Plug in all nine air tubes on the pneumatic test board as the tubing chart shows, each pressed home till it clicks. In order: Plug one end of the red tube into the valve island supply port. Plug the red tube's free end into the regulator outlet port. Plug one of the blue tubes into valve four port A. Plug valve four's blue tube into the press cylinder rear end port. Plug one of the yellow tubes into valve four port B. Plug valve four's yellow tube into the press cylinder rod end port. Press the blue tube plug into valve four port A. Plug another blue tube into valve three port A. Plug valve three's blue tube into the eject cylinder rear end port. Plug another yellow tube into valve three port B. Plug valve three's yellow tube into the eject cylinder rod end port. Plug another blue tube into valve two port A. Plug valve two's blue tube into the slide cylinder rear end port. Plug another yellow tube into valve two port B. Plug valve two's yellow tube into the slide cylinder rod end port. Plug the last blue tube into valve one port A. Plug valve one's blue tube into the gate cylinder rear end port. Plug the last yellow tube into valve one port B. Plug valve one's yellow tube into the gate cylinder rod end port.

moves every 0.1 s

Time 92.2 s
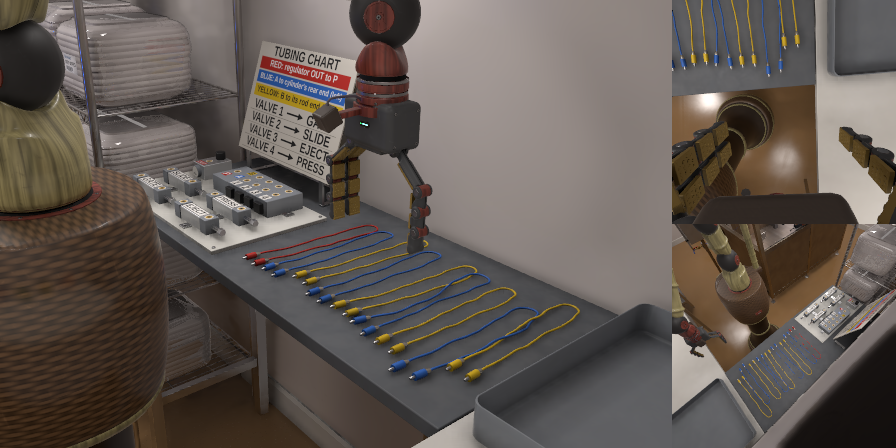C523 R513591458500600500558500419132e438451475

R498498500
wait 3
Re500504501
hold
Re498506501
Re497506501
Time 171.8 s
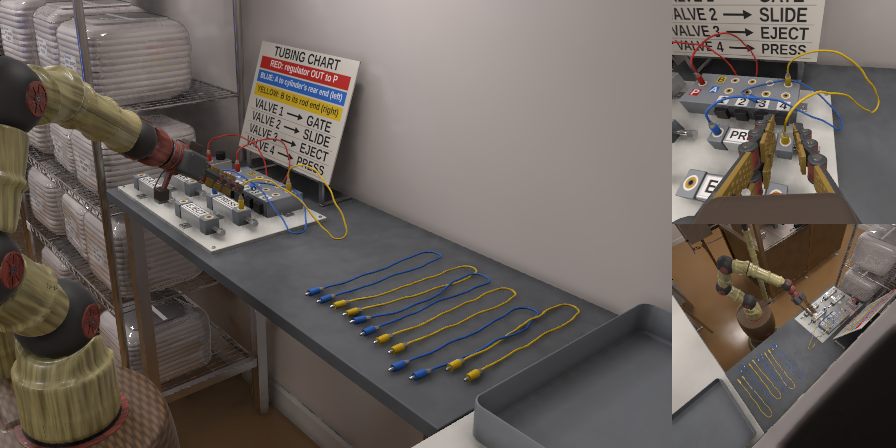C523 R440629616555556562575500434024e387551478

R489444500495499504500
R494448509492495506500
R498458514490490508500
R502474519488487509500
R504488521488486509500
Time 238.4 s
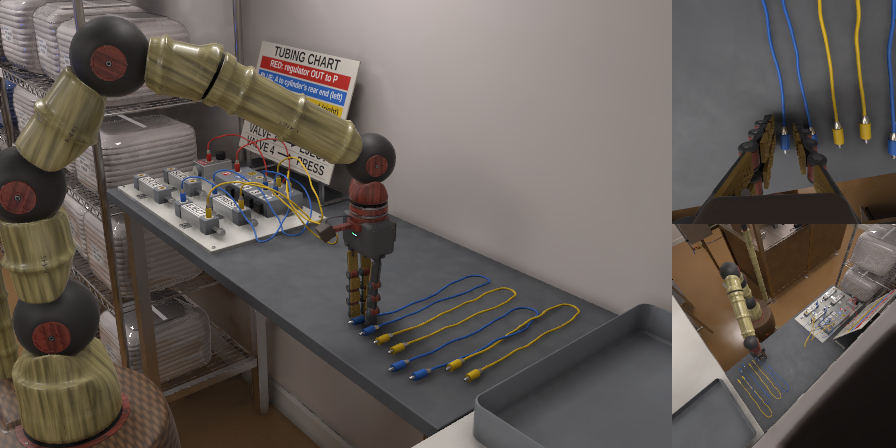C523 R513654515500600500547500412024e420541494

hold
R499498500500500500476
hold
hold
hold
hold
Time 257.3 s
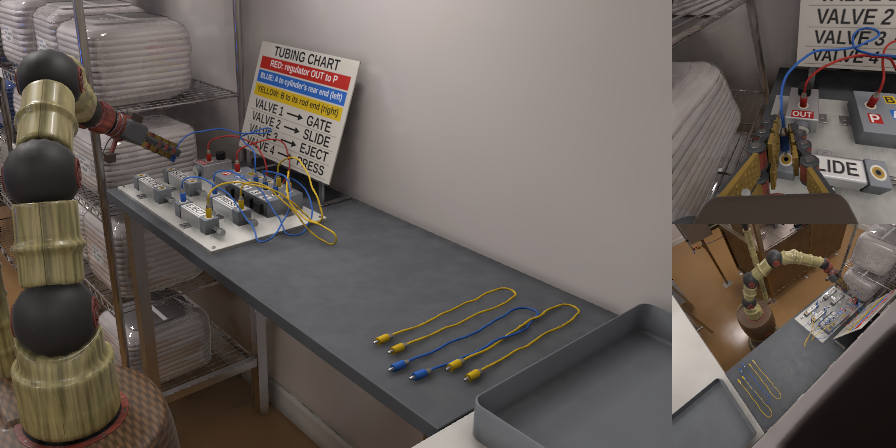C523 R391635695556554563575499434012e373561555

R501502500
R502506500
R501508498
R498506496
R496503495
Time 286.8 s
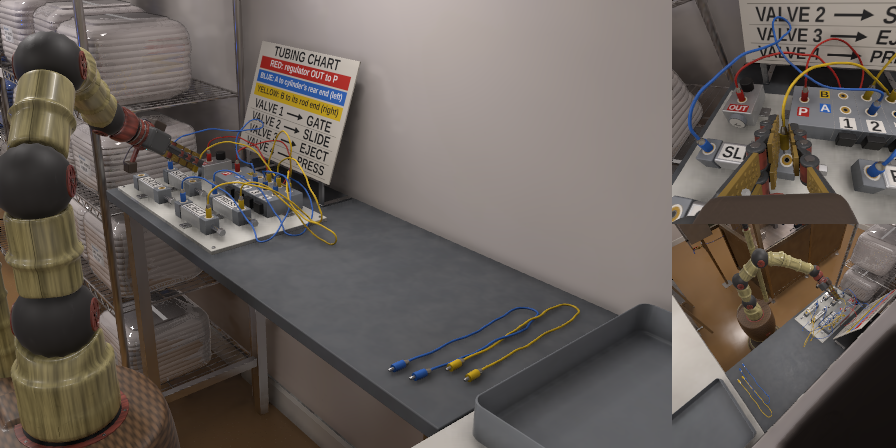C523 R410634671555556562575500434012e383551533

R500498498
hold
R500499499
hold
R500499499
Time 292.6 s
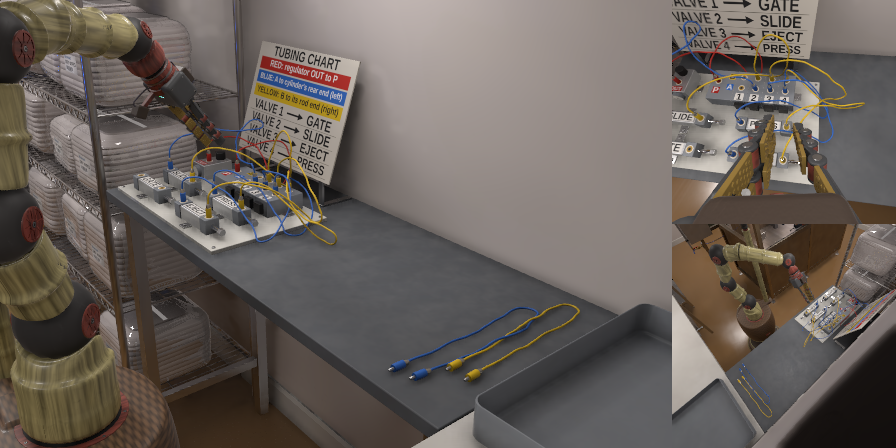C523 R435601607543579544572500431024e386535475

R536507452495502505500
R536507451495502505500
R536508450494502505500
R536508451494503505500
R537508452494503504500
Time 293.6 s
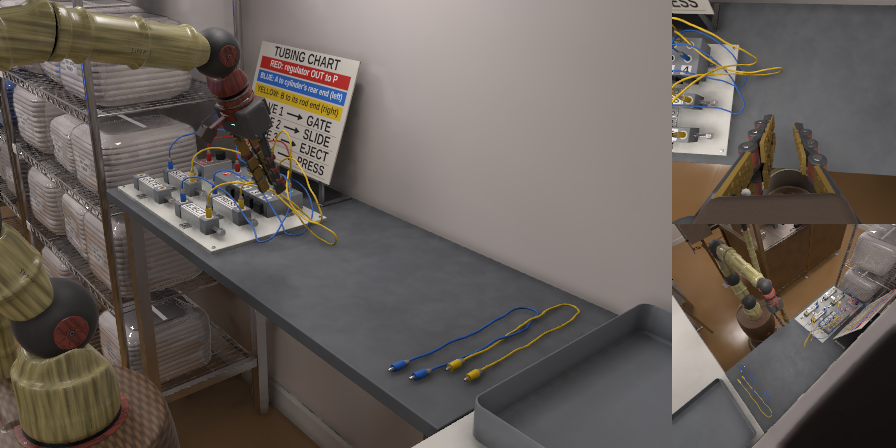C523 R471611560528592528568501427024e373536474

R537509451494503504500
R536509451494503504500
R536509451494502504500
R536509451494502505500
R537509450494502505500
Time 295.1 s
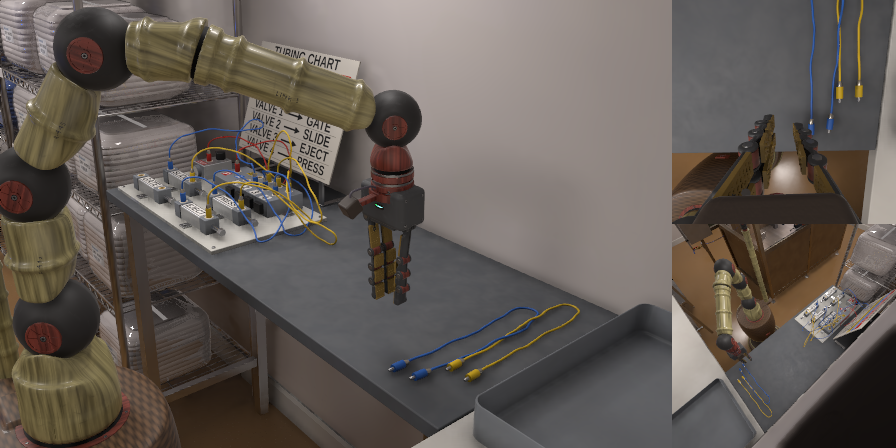C523 R523632492503600504563501422024e419538488

R518539474496501502500
R513532481497501501500
R509521488498501500500
R504510494
R500503498499500500500
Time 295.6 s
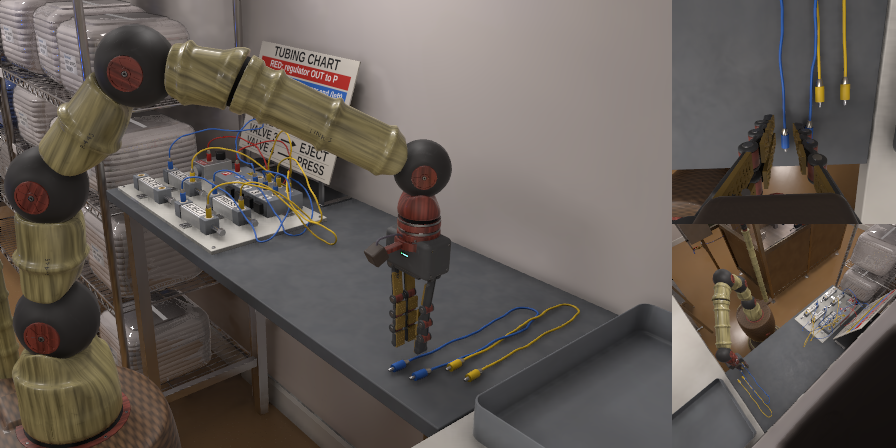C523 R529647483500600501561500421024e430543486

hold
hold
R499499500
hold
hold
R498499501
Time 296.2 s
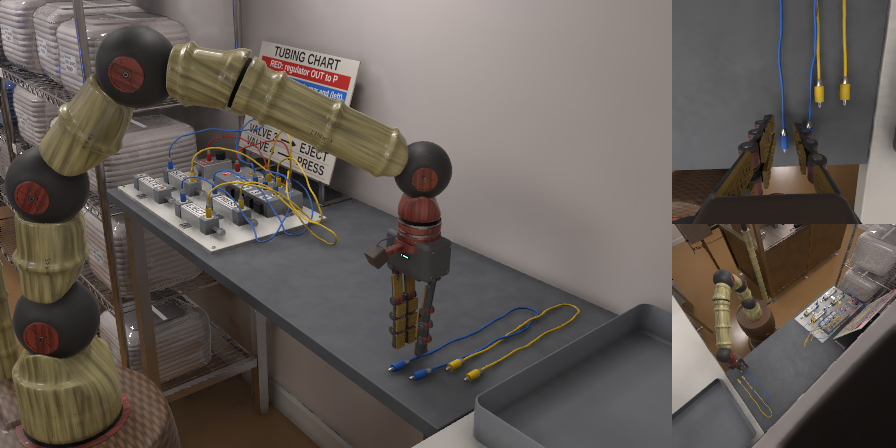C523 R529647483500600500562500421024e431543486

hold
hold
hold
R496504499
R494510497
R492515496
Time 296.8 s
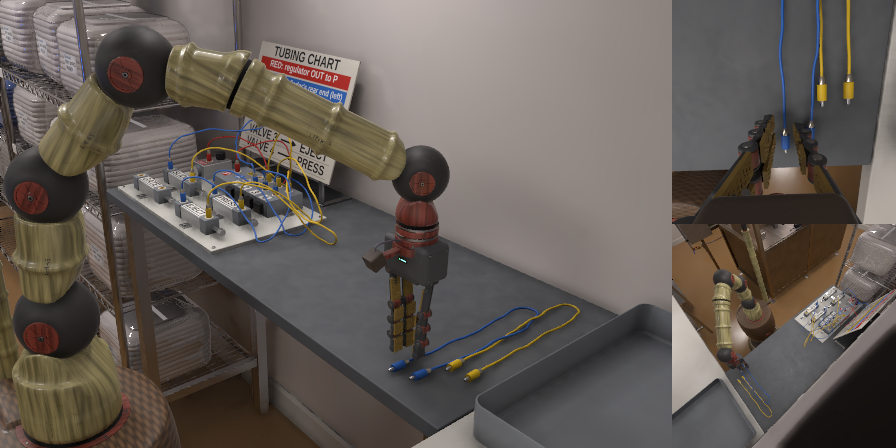C523 R528649482500600500562500421024e431543486

R493514496
R494508497
R497502499
hold
R499498501500500500476
hold
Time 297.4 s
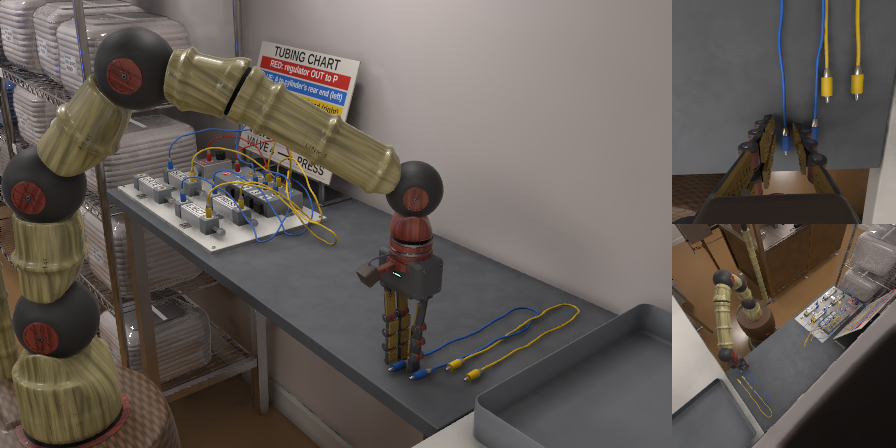C523 R527654481500600500561500421024e431544485

hold
hold
hold
hold
hold
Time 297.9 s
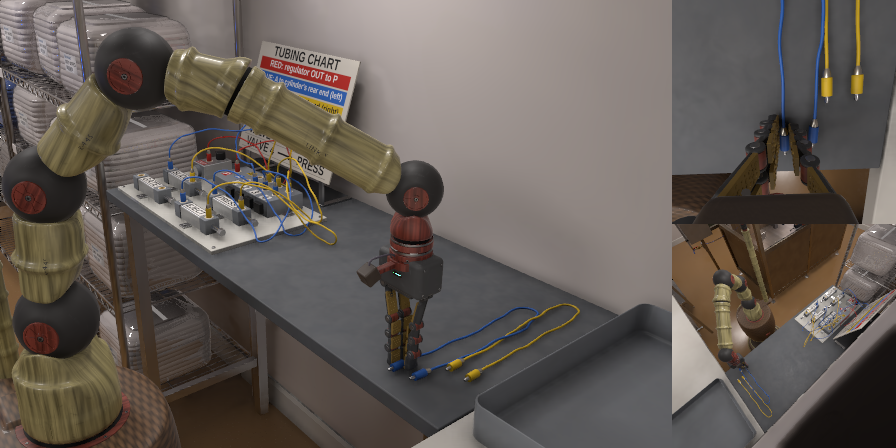C523 R527654481500600500561500421012e431544485

hold
hold
hold
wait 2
R499490500501501498500
R499480500502501496500
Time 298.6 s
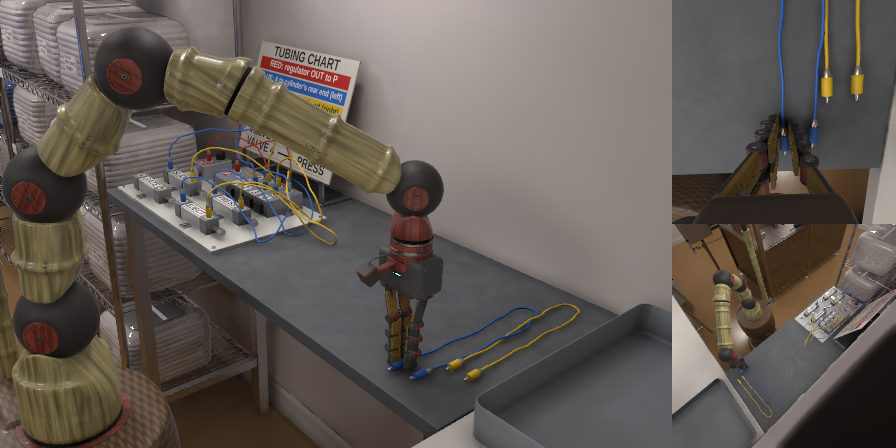C523 R527653481501600501561500421011e430543485

R499463500504502494500
R499452501506503492500
R500443501507504491500
R500441502508504490500
R502439503508504489500
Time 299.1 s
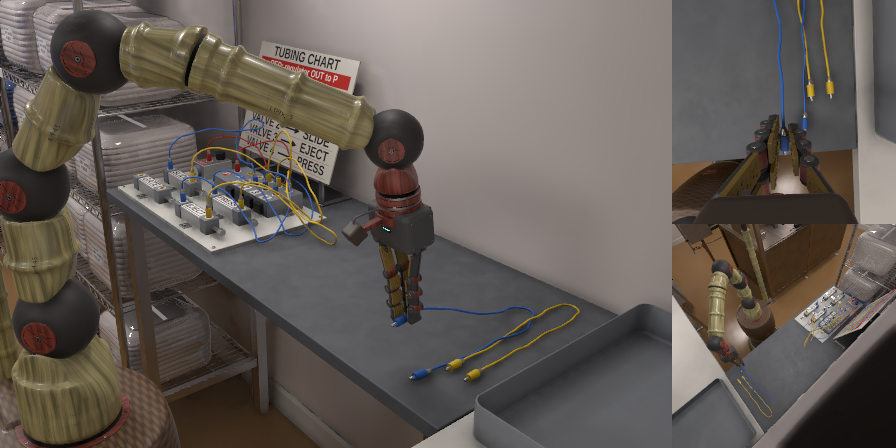C523 R527633482513599509558500418011e416537485

R502438503508504489500
R502438504507504489500
R502438504507504489500
R503439505507504489500
R503439505507504488500
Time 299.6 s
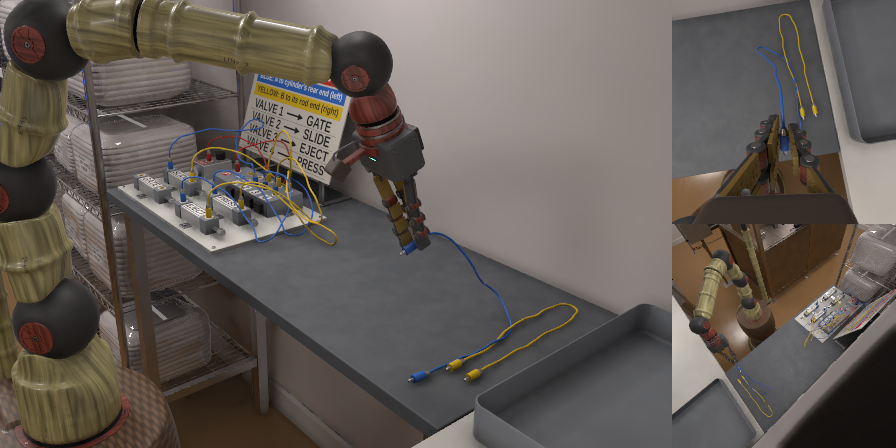C523 R529600484534592520551500414011e402534485

R503439504507504488500
R502438505507504488500
R502438505507504488500
R503438505506504487500
R503438504506504487500
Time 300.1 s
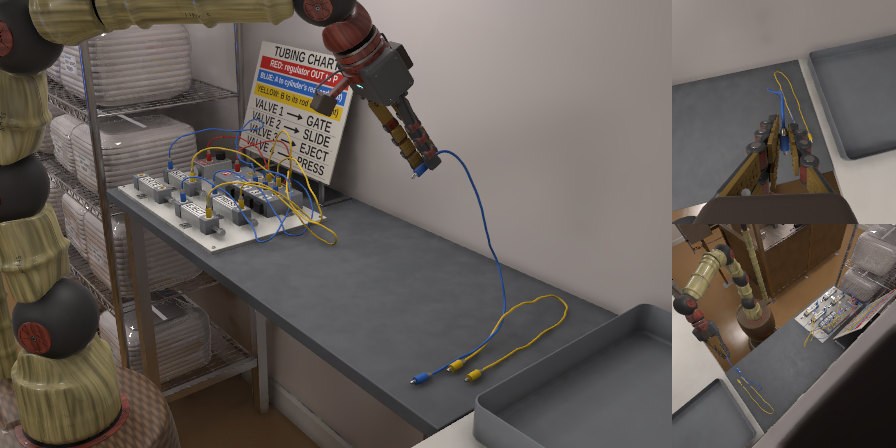C523 R530573486552581526545500411011e393532487

R503438505506505487500
R503439505506505488500
R503439506506504487500
R503438506506504487500
R502438505505504487500
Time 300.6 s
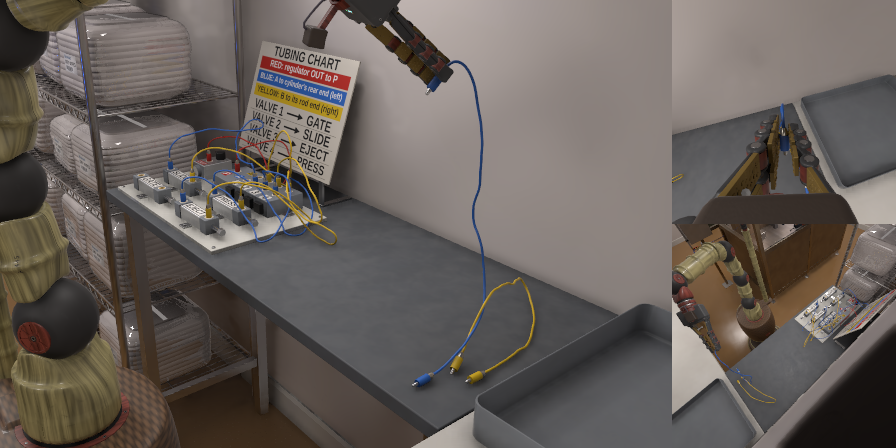C523 R533540489571564529538500407011e388531488

R502437505505504486500
R503438505505505486500
R503438506505505486500
R500440509504504486500
R491449519504500487500
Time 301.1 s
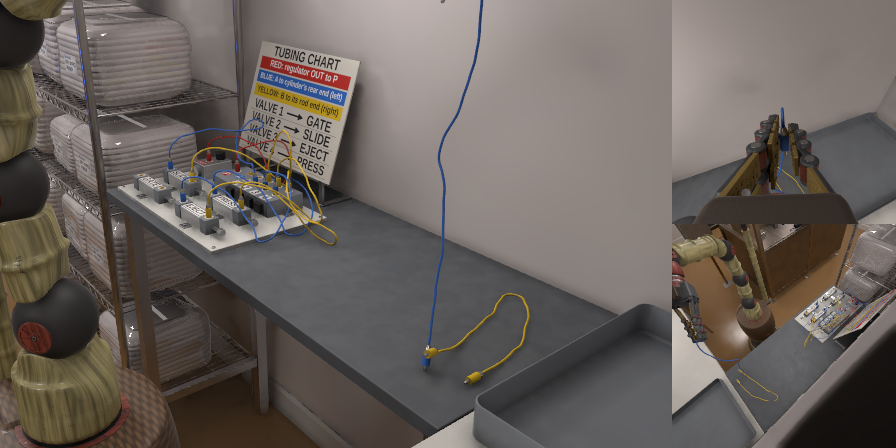C523 R534510492585544527531500405011e386530488

R480462531504496490500
R469484540502493494500
R464502545501490497500
R462513546500488500500
R462515545500488501500
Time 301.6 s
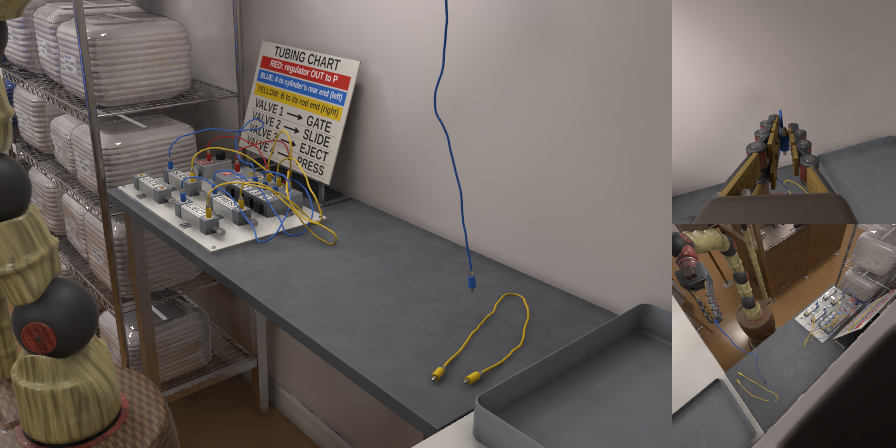C523 R521503511586534539541500409011e372532488

R463516545499488502500
R463517545499488502500
R463516545499487502500
R463516545500487502500
R462516544500488501500
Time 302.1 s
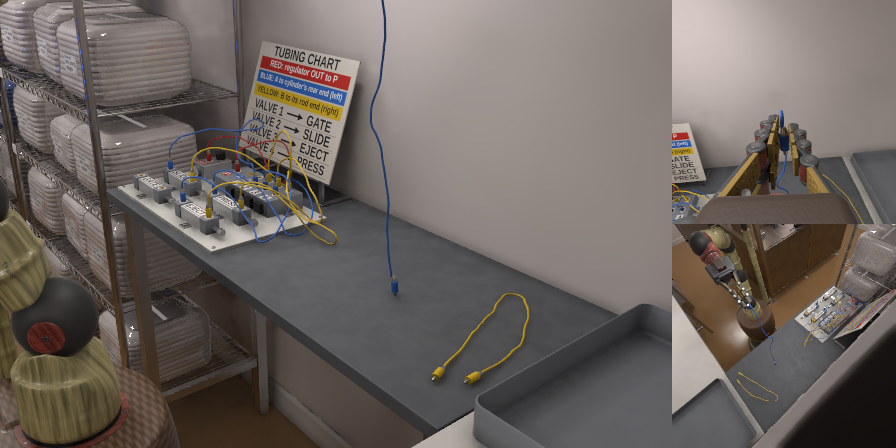C523 R503511534576536554558499419011e360535483

R462515544500490501500
R461514544499493502500
R461512544499496502500
R462511542499498502500
R463509539499500502500
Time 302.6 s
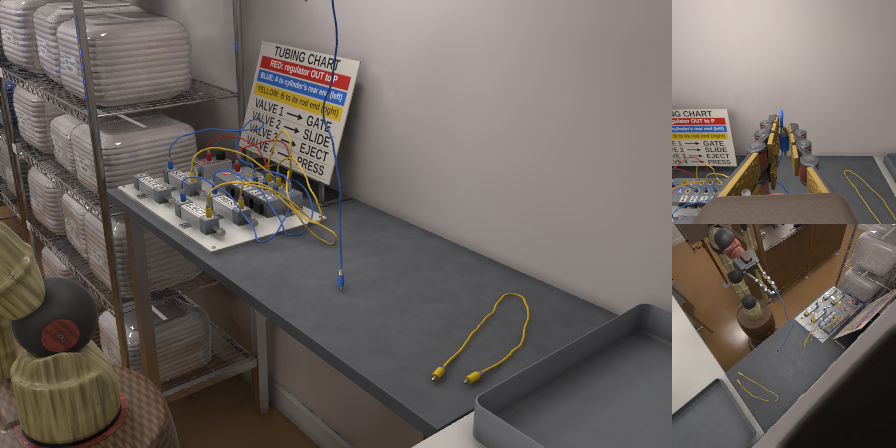C523 R484518557570538560565500424011e355538468

R464507537
R465507538499501501500
R465507538499502501500
R464507539499502501500
R463507539500502501500
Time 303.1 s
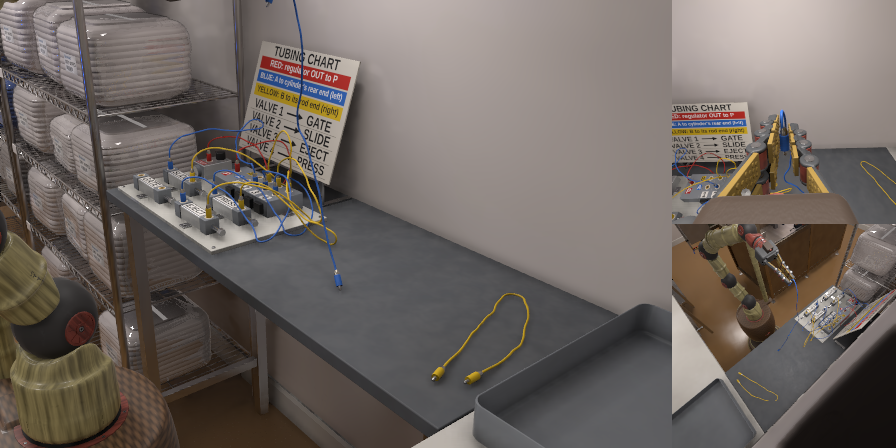C523 R467522576572540556562499421011e370537455

R461508541500502501500
R460508542500502501500
R460508543499503502500
R461509543499503502500
R461510543499503502500
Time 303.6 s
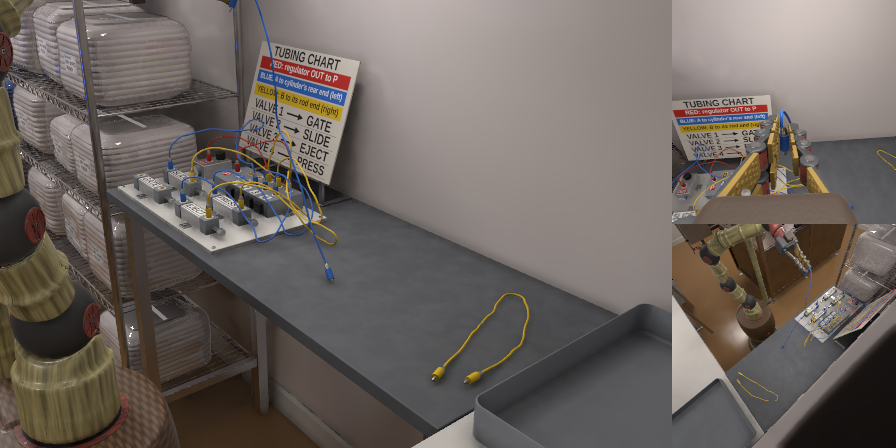C523 R447527598574542552557499418012e387534465

R465513543500503501500
R473519544499503502500
R484527545499503502500
R496535544498503503500
R506539541498503503500
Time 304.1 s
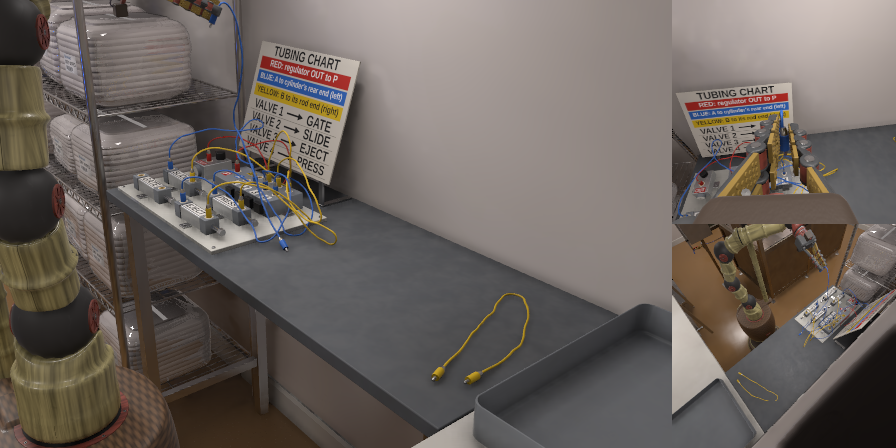C523 R436538621576546546552499415012e389532488

R512540538499502504500
R513540536499502504500
R514541536499503503500
R514541537498503503500
R514542537498503503500
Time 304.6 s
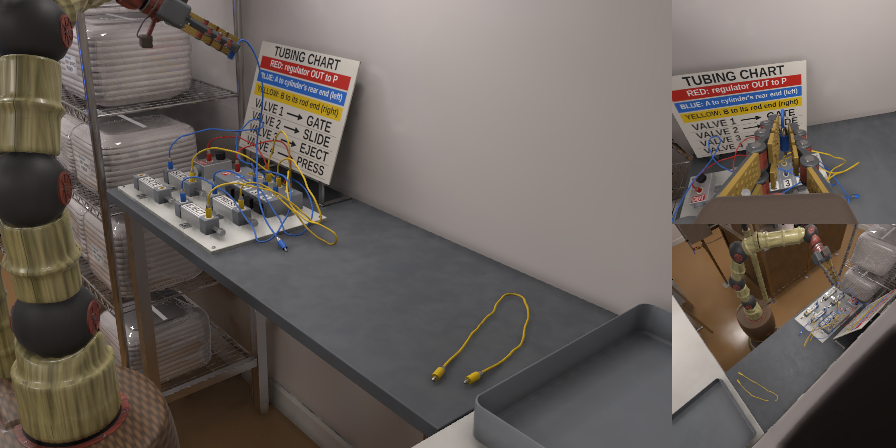C523 R442560641575552541548500412012e389535509

R514541537499502503500
R514540536499502503500
R514540536499502503500
R513542535499503503500
R512545533499503503500
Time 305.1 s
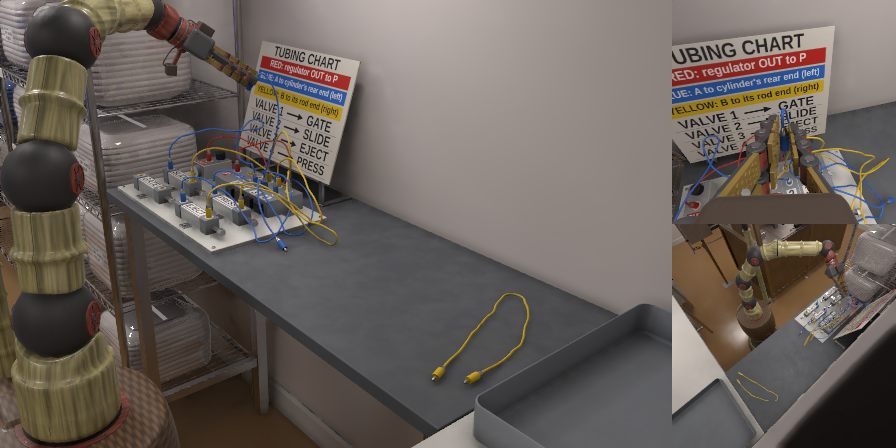C523 R449581660574558535543499410012e391542531

R510548527
R507551520501501500500
R504554512501501499500
R502556506501501498500
R501557502502501497500
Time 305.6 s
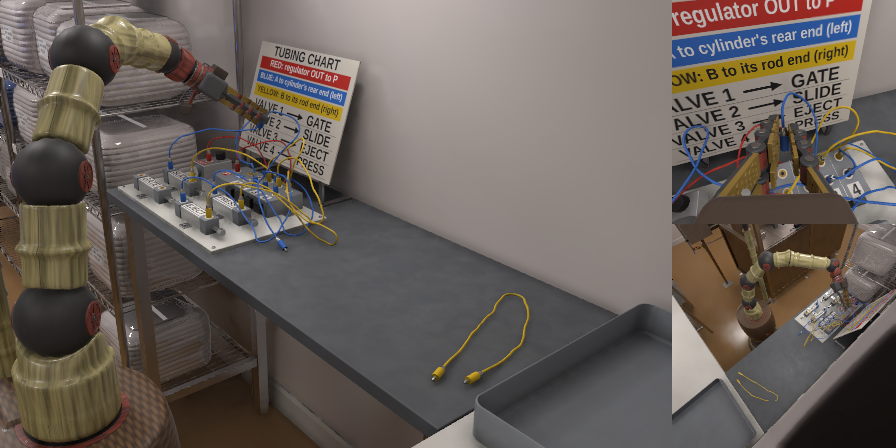C523 R453608671574558532540499408012e393551545

R500556498502501497500
R499549497
R498540497501500499500
R497530497
R492522495
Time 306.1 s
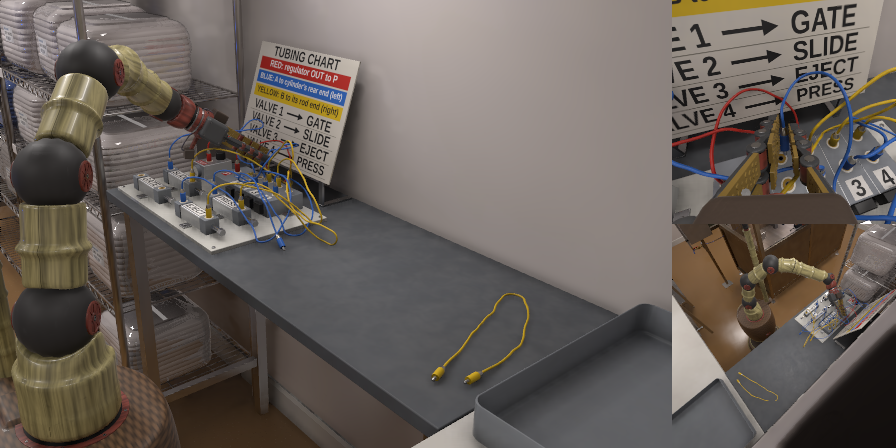C523 R453632671577555533539500408012e393557550

R483510491
R475501487
R471497485
R473498487
R484499492
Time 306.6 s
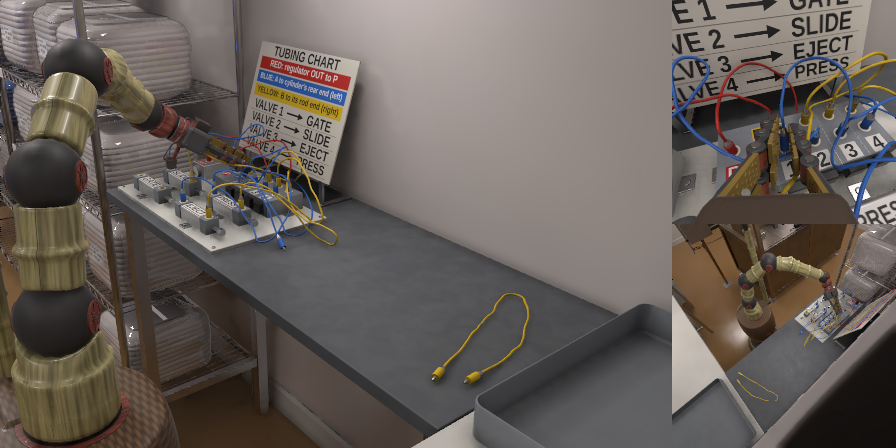C523 R441635666577555533540500408011e388555546

hold
hold
hold
hold
hold
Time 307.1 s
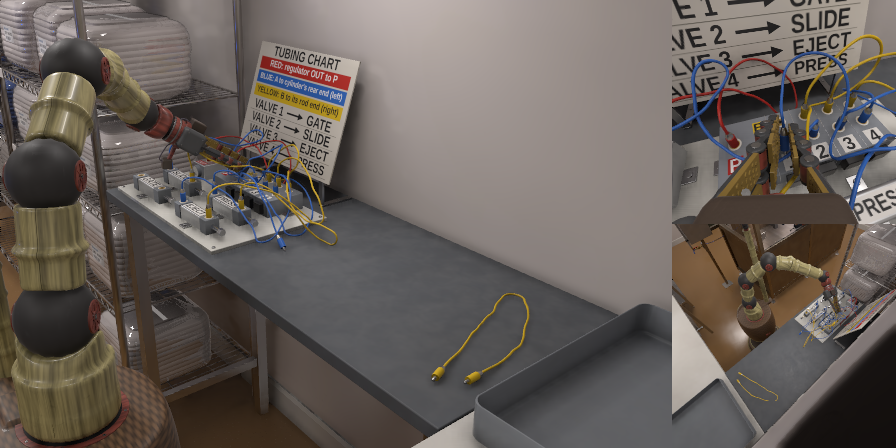C523 R440635665577555533539500408011e388555546

hold
R500497497
hold
hold
hold
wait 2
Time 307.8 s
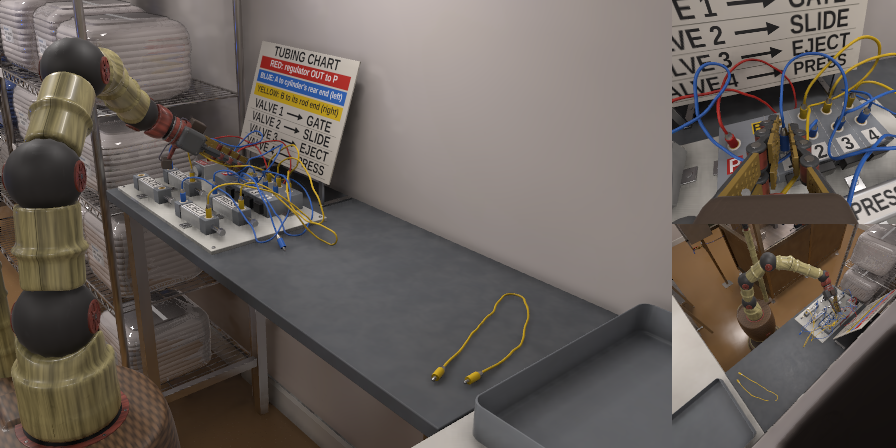C523 R440635665577555533539500408011e388555546

R504496500
R508494502
R514492505
R516493506
R512495503
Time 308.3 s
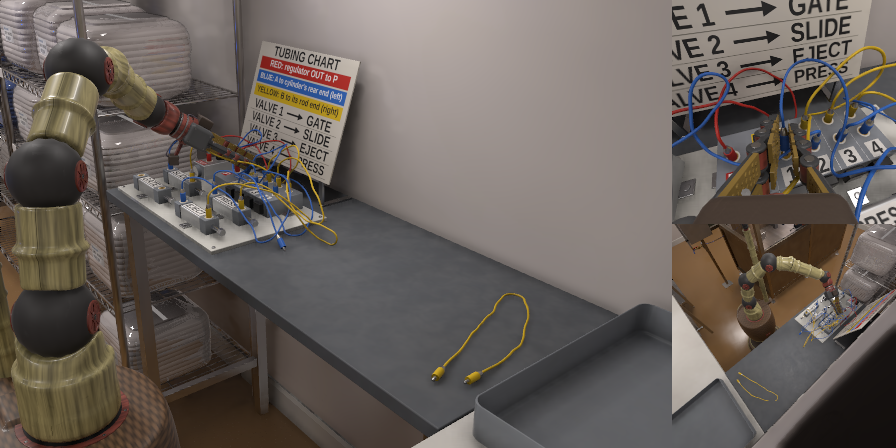C523 R445633667576556533539500408012e390556547

R505496500500500499500
hold
hold
hold
R501504499
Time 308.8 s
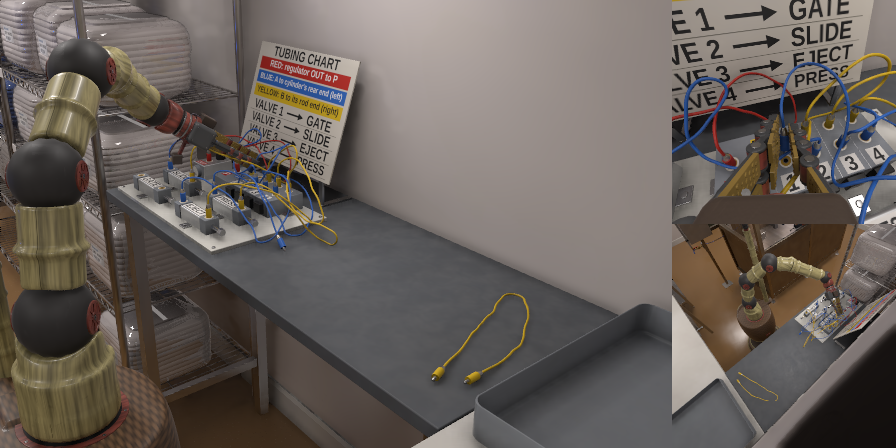C523 R446633668577555533539500408012e390556547

R501508499
R499509498
R497505497
R495503496
R495504496
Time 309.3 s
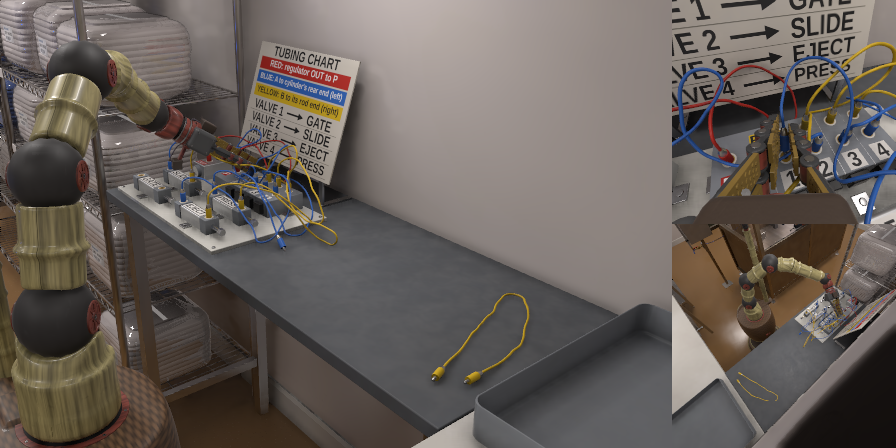C523 R446636667577555533539500408012e390557548

R494503496
R493502495
R491501494
R490501494
R491502494
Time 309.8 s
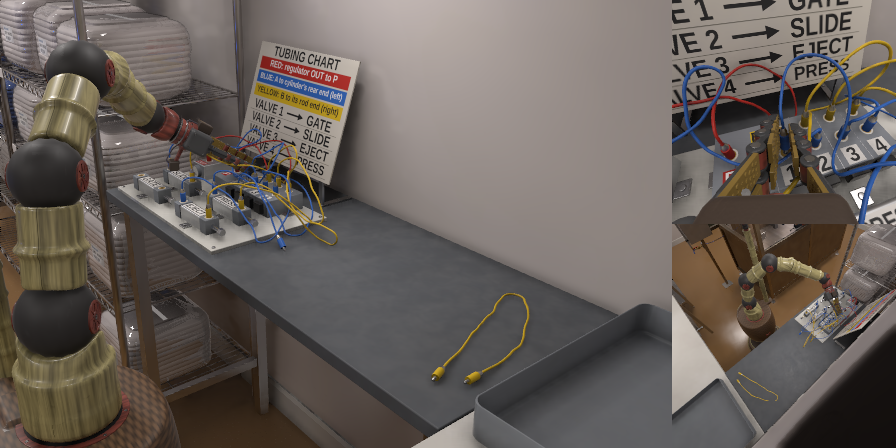C523 R444636667578554533539500408012e389556547

R493503495
R496506496
R497509497
R499512497
R499513497
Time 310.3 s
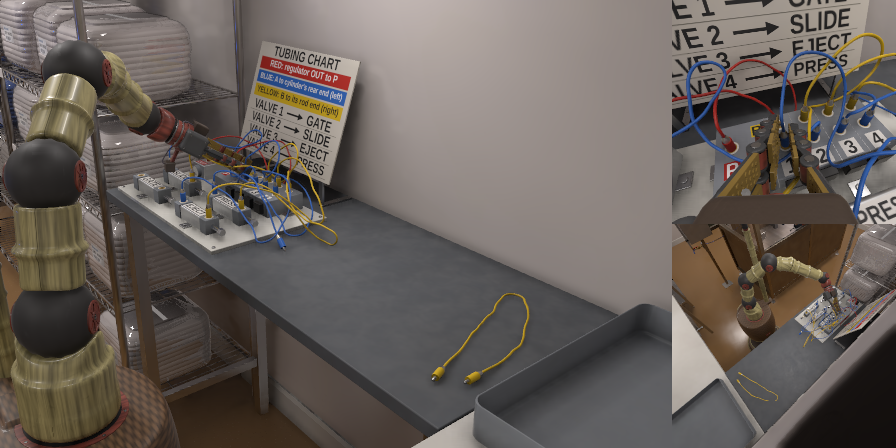C523 R442636666578554533539500408011e388557547

R499513497
R498510497
hold
hold
R499504498
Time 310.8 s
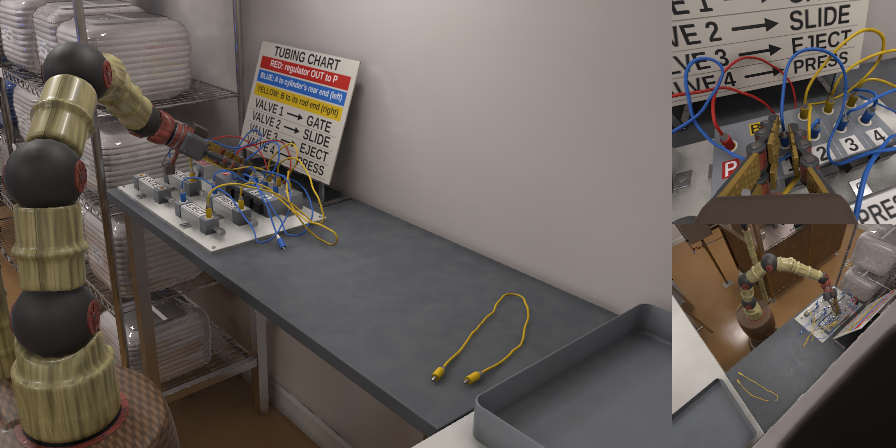C523 R442638666578553533539500408012e388557548

R500499498499500502512
R500498498
hold
R499498498
hold
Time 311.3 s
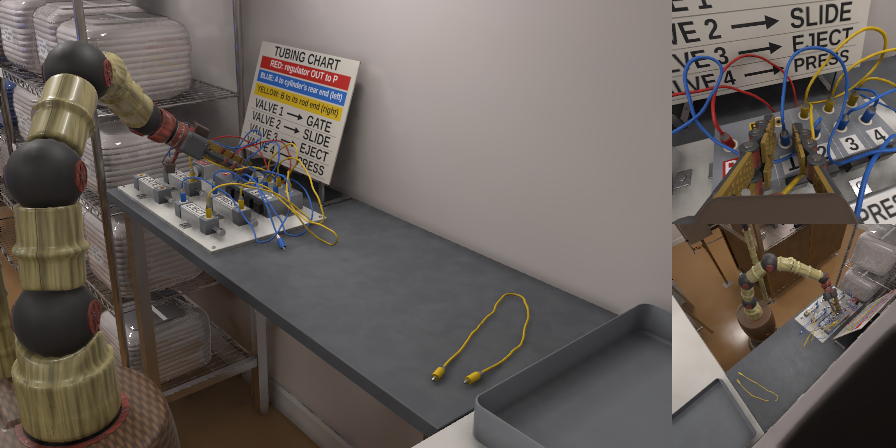C523 R442638666577555533539500408024e389557547

hold
R499497498
R495492497
R490484494
R486471491500500500500
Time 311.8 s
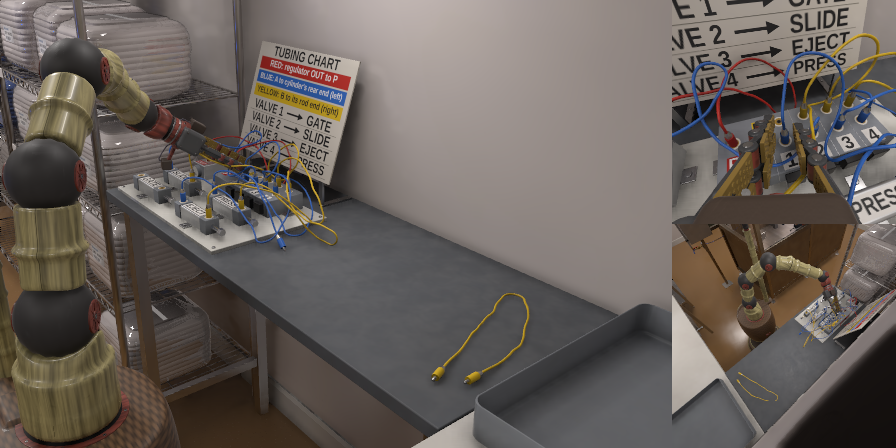C523 R440635665577555533539500408024e388555546

R484459488499500501500
R486449486499500502500
R490444486499500503500
R494443485498500504500
R495443483498498504500
